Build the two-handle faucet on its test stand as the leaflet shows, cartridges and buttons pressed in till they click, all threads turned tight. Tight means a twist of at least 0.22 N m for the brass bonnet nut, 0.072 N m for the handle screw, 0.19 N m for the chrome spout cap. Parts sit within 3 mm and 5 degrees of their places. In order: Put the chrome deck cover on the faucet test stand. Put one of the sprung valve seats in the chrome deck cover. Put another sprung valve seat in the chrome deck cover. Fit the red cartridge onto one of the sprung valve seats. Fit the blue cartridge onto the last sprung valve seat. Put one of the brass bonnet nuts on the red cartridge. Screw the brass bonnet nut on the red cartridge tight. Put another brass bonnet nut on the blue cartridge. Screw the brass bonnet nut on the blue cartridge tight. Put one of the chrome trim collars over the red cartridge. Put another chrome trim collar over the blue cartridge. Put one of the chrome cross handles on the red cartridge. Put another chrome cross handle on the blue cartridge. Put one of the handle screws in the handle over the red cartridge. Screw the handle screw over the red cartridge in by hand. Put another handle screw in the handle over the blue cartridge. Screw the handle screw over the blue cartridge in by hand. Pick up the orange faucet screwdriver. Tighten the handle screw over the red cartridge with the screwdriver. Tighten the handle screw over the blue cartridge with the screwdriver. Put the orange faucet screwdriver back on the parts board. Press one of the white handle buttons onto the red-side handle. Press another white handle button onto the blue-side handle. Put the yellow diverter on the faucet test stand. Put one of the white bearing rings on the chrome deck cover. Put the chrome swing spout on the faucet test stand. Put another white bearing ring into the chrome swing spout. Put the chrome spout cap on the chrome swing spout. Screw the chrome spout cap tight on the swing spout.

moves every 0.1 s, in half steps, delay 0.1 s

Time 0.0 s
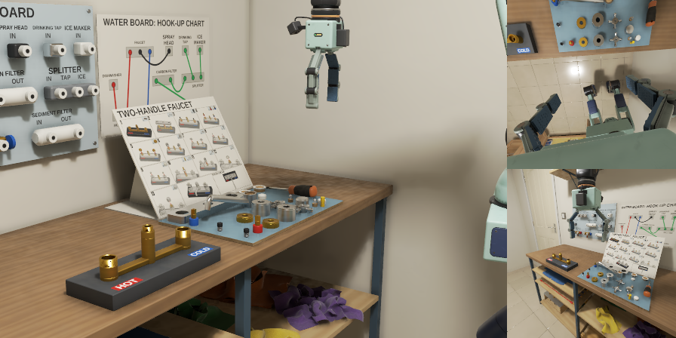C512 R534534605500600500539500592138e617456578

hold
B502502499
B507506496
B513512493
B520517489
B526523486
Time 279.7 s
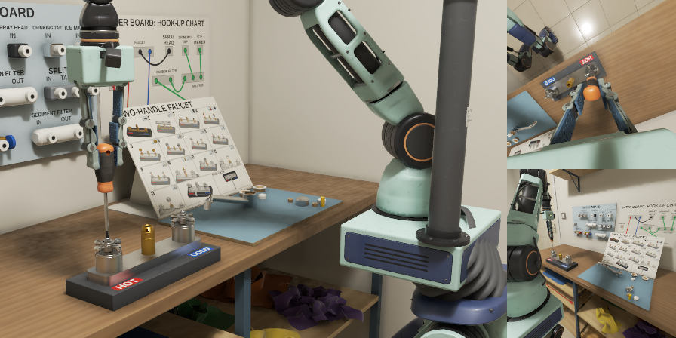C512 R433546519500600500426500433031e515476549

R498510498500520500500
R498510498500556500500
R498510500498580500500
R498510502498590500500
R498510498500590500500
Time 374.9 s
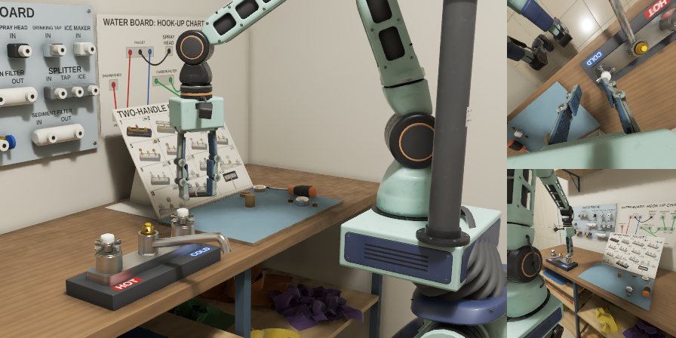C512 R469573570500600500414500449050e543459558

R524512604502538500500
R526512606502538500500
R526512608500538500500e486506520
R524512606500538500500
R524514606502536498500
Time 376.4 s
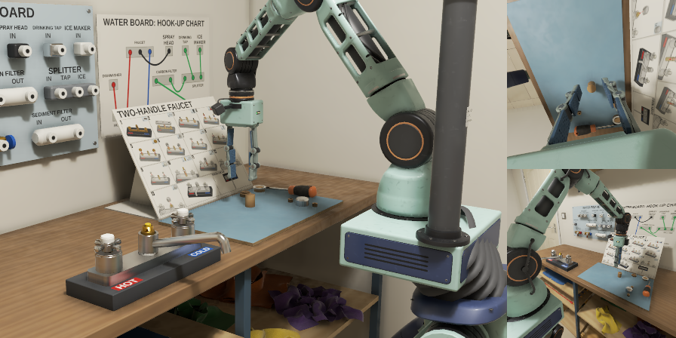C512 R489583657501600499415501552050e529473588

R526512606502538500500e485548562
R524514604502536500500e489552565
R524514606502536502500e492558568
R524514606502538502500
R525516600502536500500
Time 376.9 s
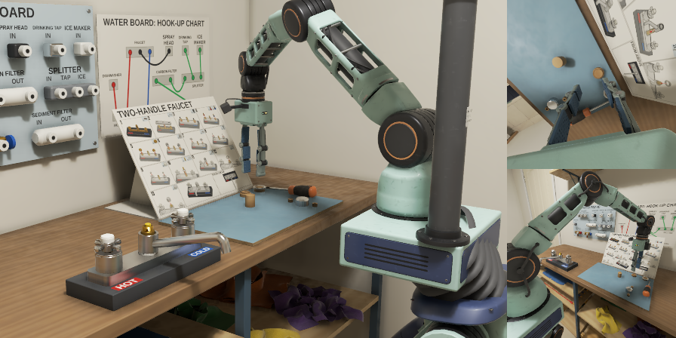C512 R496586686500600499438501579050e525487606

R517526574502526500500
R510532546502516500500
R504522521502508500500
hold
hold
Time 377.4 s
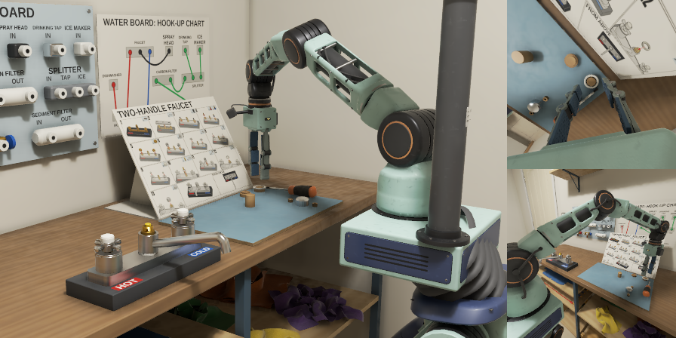C512 R500592700501600499454501589050e526502620

hold
hold
hold
R500516498
R500534498502500500500
R498542500
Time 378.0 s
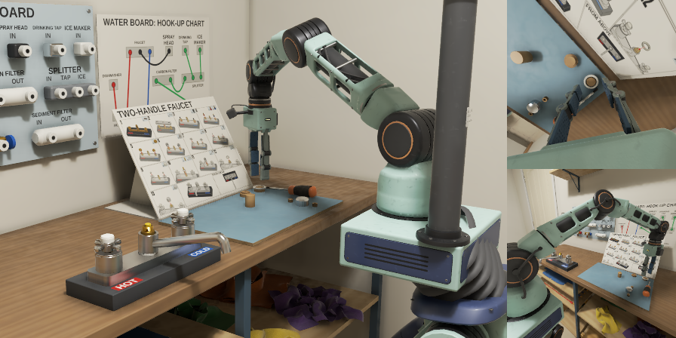C512 R500593700500600500453500589050e526502619

R498536500
R500520500
hold
hold
R500500500500500500485
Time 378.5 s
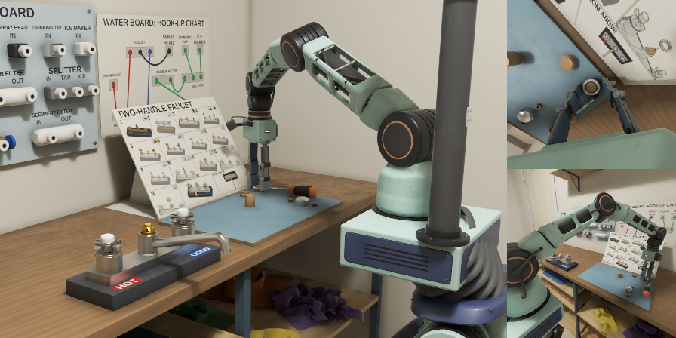C512 R500600700500600501454500589050e525504620

hold
hold
hold
hold
hold
R500484498
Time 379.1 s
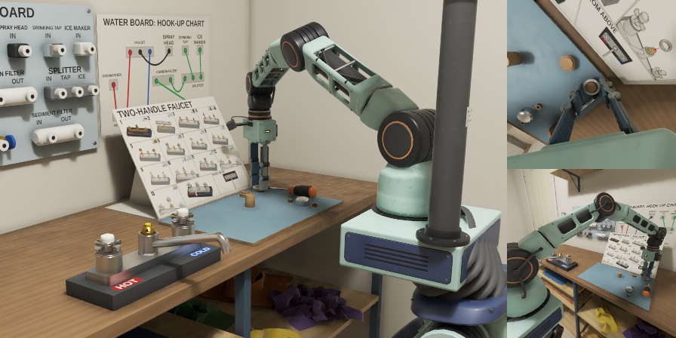C512 R500600700500600501454500589037e525504620

R497468491
R488458465500506500500
R479460435500514500500
R471468410500518500500e478436427
R467478399498518500500e478442419
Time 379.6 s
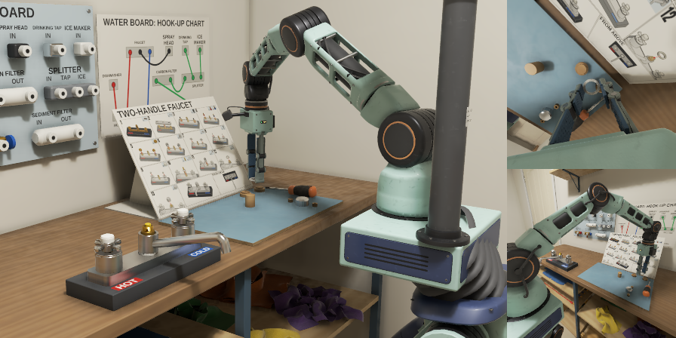C512 R497592690500600501460499591037e524495613

R466482394498520500500
R468482395498520498500
R467482397500520498500
R464482394498520500500
R464482394498520500500
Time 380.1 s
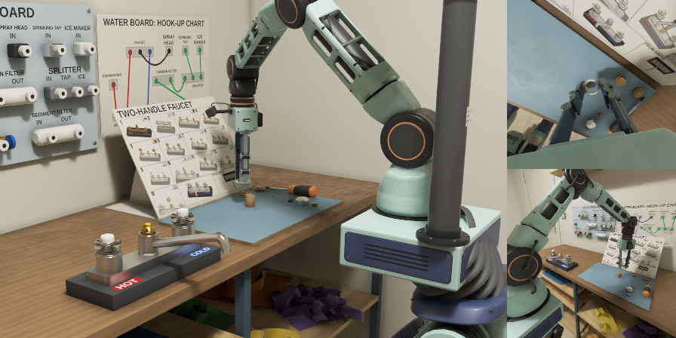C512 R487587661500600501478499597037e521480591

R467482399498520498500
R467482397498520498500e504474432
R465482396498520500500e508476432
R464482394498520500500
R467482399498520500500
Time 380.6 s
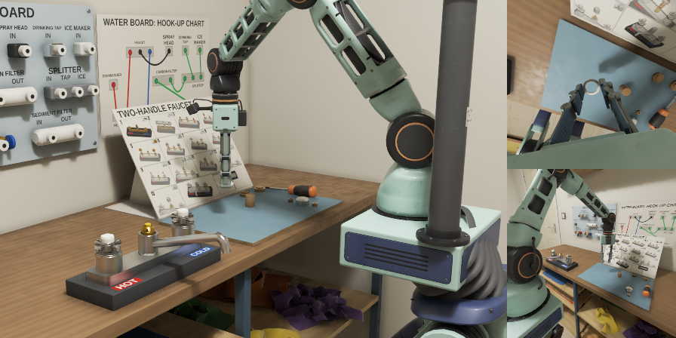C512 R478582633500600501497499600037e523471572

R466482394498520500500
R466482394498520500500
R466484394498520500500
R465484396500520500500e513492449
R465484396500520500500e511494451
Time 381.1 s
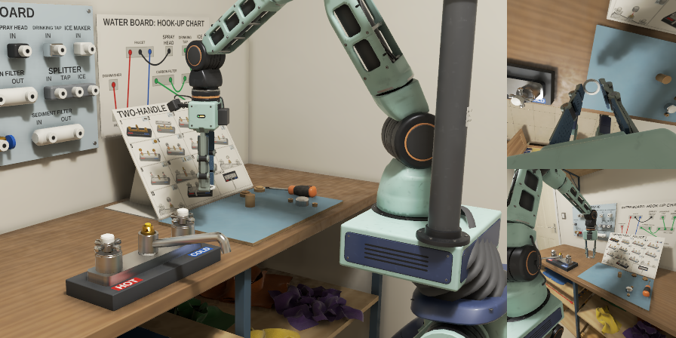C512 R468577604500600500516500599037e529466557

R464482394498520500500e512496457
R467482399498520500500e509498461
R466482394498520500500
R466482394500520500500
R465484398500520500500
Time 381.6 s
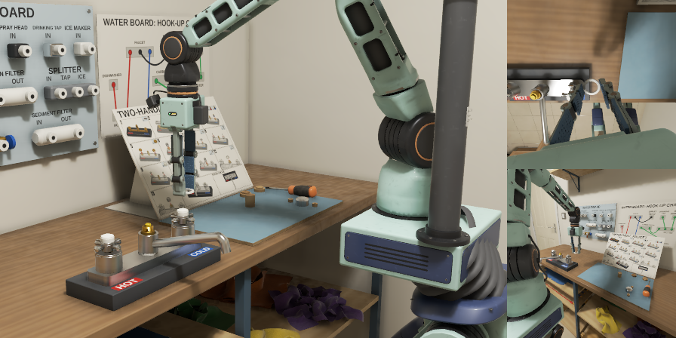C512 R459572575500600500534500594037e532465545

R465484396498520500500
R465486396498520502500
R466494394498522502500
R468506403500520500500e486522453
R477530433500512500500e481524460
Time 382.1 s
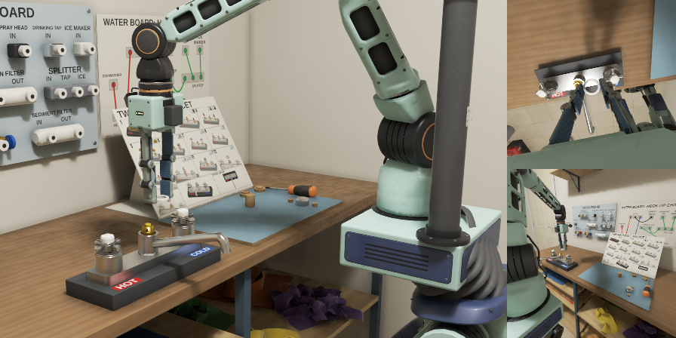C512 R449569547500600500552500585037e531467535

R488548465e480520476
R495536491498502502500
R500514498
hold
hold
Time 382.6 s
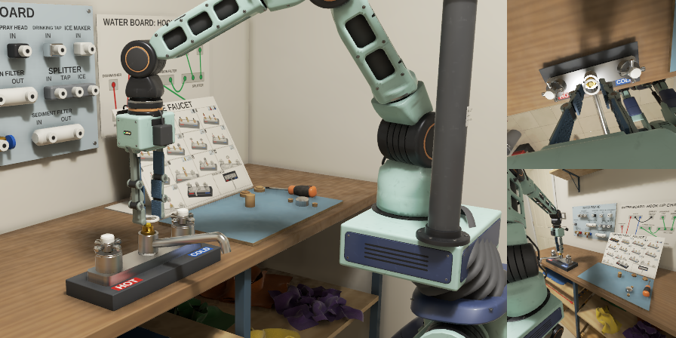C512 R447577540500600500556500583037e527472528

hold
R498500502
R496502501
R496504501500498498500
R498504500
R498506500
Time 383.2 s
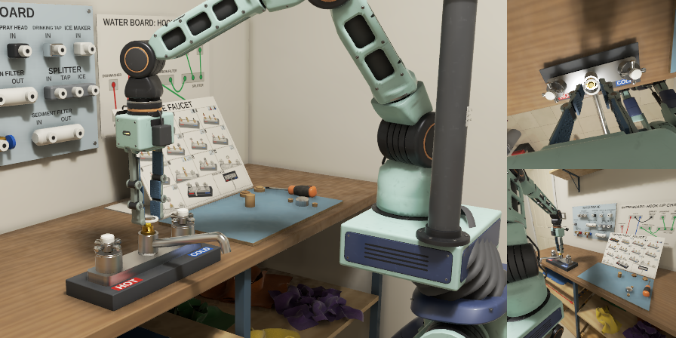C512 R446577540500600500555500583037e526472529

R500510500
R500510502
R500510500
R500510500
R500510500
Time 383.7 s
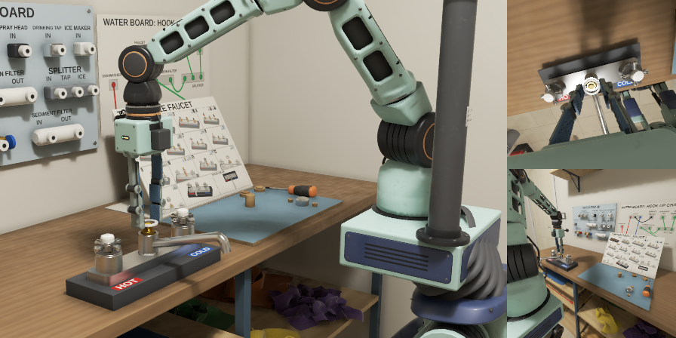C512 R446579540500600500555500584037e525473528

R500508500
R500508500
R500510500
R500510500
R500510500
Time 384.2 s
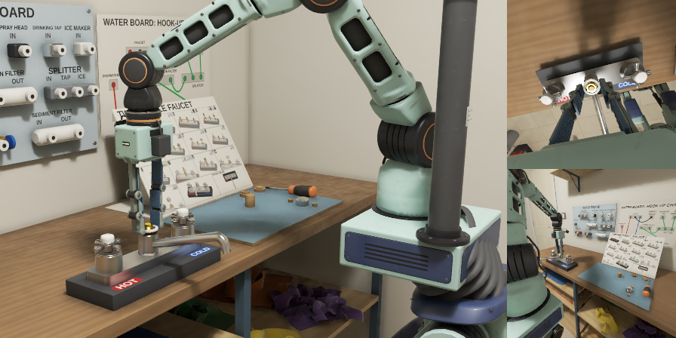C512 R446582540500600500555500583037e524474528

R500508500
R500506500
hold
R500500500
hold
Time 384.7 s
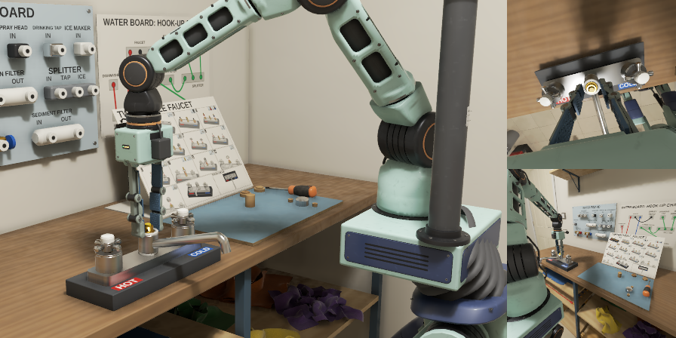C512 R446583540500600500555500583037e524474528

hold
hold
hold
hold
R502500500500500500510
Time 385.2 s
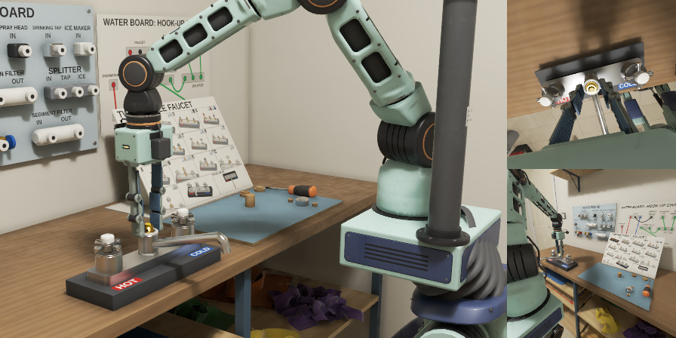C512 R446583540500600500555500583037e524474528

R502498500
hold
hold
hold
R500470502
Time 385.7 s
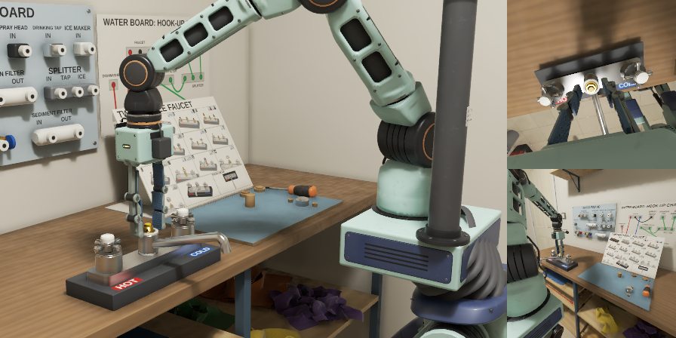C512 R446583540500600500555500583048e524474528

R505440509
R523430532500496500500
R540446560500492500500
R551474580500488500500
R557502589500486498500
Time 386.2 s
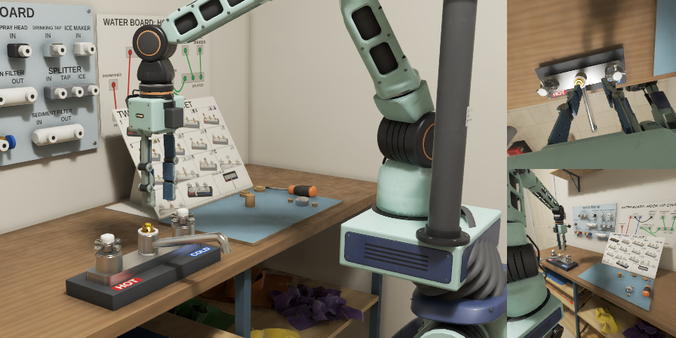C512 R452569549499600500551501586047e531467534

R561514592500486498500
R561516590500486498500e527482533
R561516590500486500500e523486530
R559516592500486500500
R561514592502486498500
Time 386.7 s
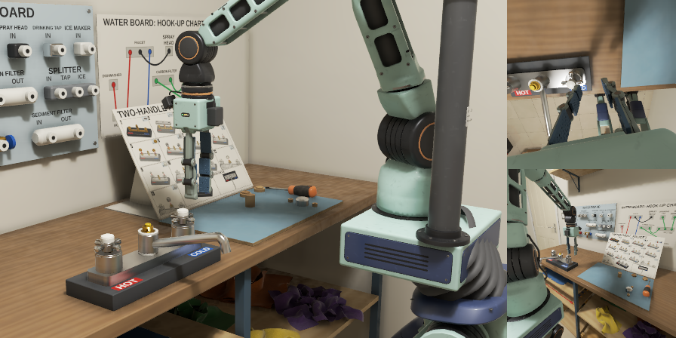C512 R469573574499600499539501592047e540461544

R561514590502486498500
R559516590500486498500
R561516594500488500500
R559516592502488500500
R561514592502486498500
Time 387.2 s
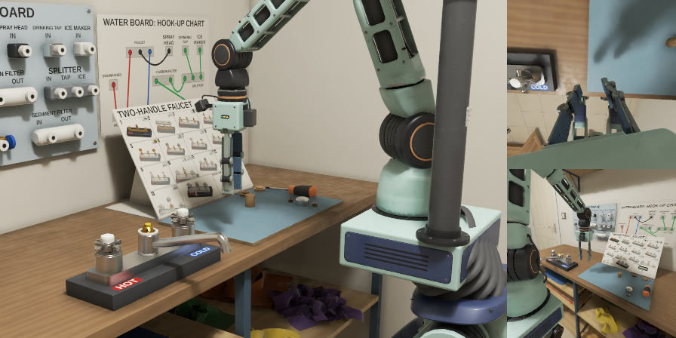C512 R486577600499600499527501596047e544459554

R561516592502486498500e485504526
R561516592500486500500e481508527
R559516590500486500500
R559516592502486498500
R561516594502486498500
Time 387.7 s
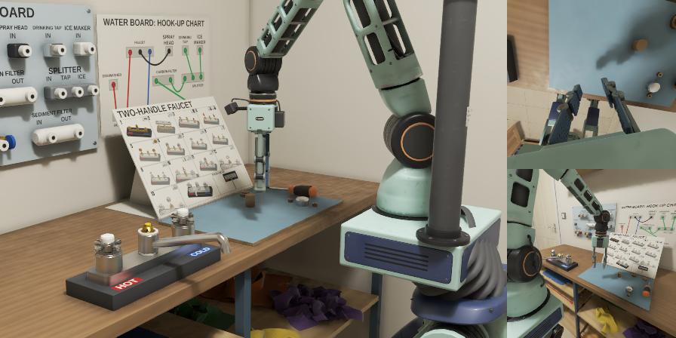C512 R503582625500600499514501599047e540460563

R559516590502486500500
R561516592502486500500
R559516590500486500500
R561516594500486500500e483526564
R558518587502488500500
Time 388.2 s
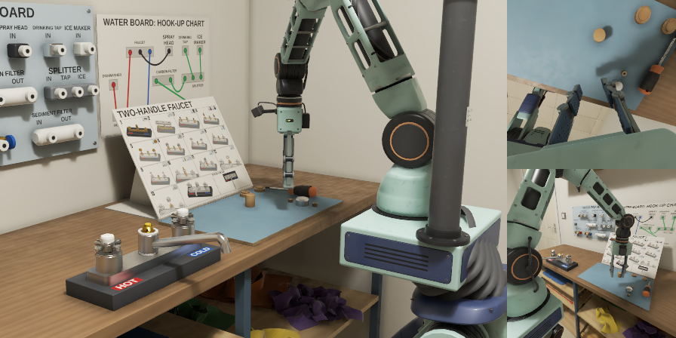C512 R519586650500600499501501600047e536465578

R547528569502490500500
R529534544502492500500
R511524518
R503508505
hold
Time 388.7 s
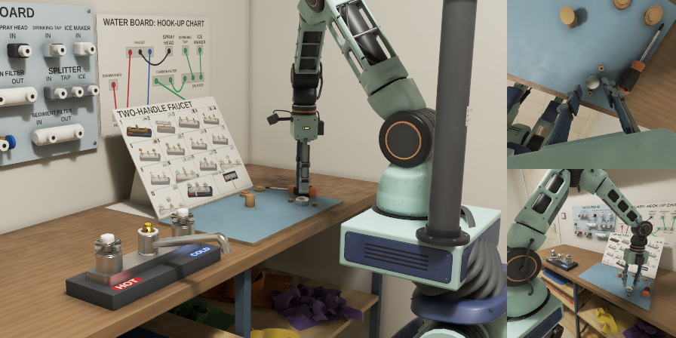C512 R528592663500600499493501600047e534472592

hold
R502516502
R501534504500500498500
R502542502
R500538500
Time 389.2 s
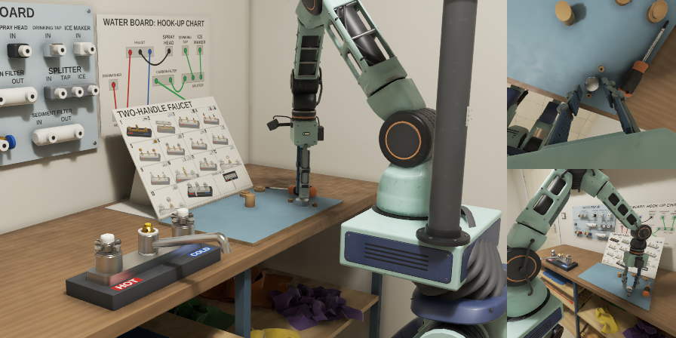C512 R528597664501600500493500600047e532473594

R500522500
hold
hold
R502500500502502500460
R502500500502500500460
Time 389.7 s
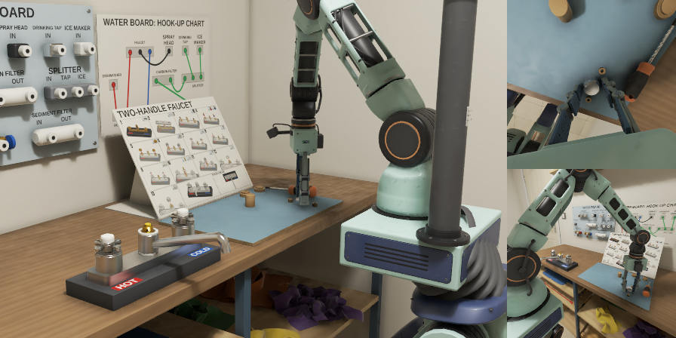C512 R528601664500600500494500600047e531475596

R500500500500500500460
R500500500500500500460
R500500500
hold
hold
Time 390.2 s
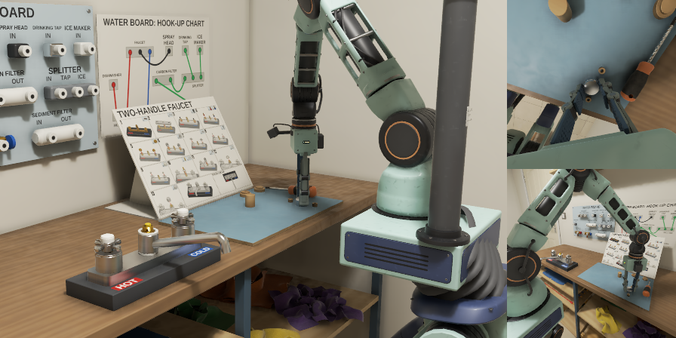C512 R529601664500600501494499600034e531475596

hold
R497474495
R490448486500496500500
R473446457500474500500e513468449
R454460427498452500500
R443472411498442498500
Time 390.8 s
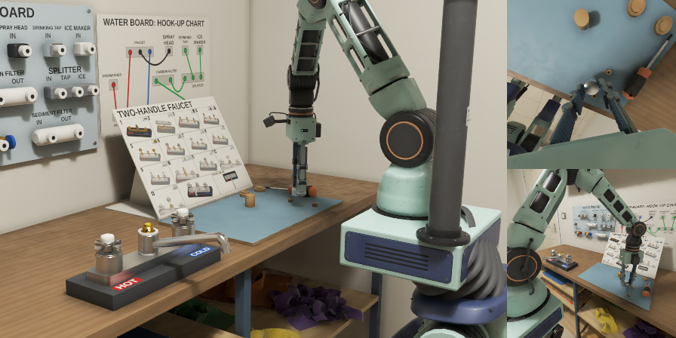C512 R524592657500600501481499598034e534470589

R443476409498442500500
R443480409498442500500
R441478408498442500500
R439478406498442500500
R441480406498442502500
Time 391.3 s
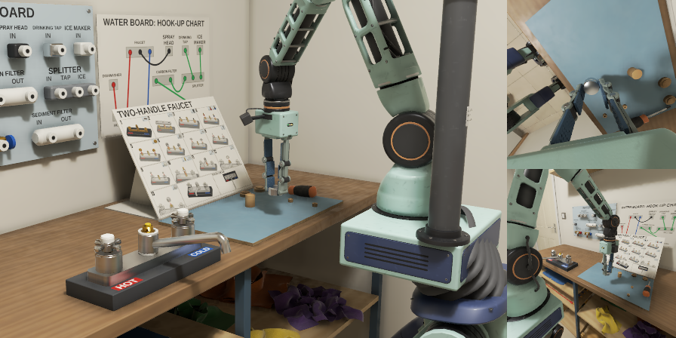C512 R508586632500600501431500573034e542461573

R441480406498442502500
R441478406498442500500
R441478406498442500500
R441480406498442500500
R441478406498442502500
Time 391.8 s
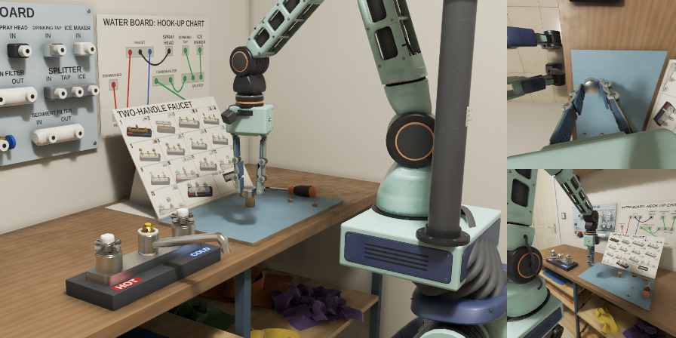C512 R492580606500600501403500526034e548458565

R443478409498444502500
R443480409498442500500e490502478
R439480406498442500500e484504477
R440480404498442500500
R443480409498444502500
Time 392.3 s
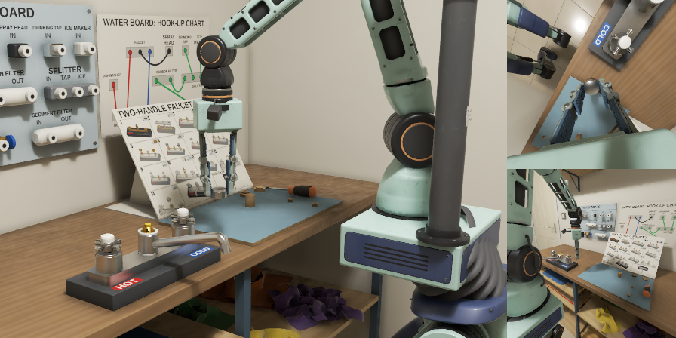C512 R476574580501600500404501471034e547458559

R443480409498444502500
R441480406498442500500
R441480408498442500500
R441480408498442502500
R443488411498440502500
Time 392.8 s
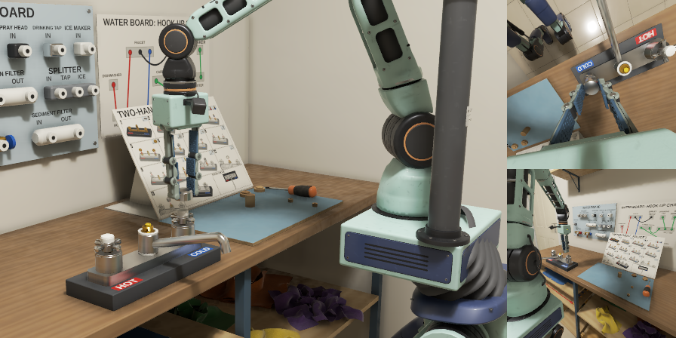C512 R460569555501600500434500425034e539461554

R448500416498442502500e456522476
R464526441500462502500
R481544468
R494534491
hold
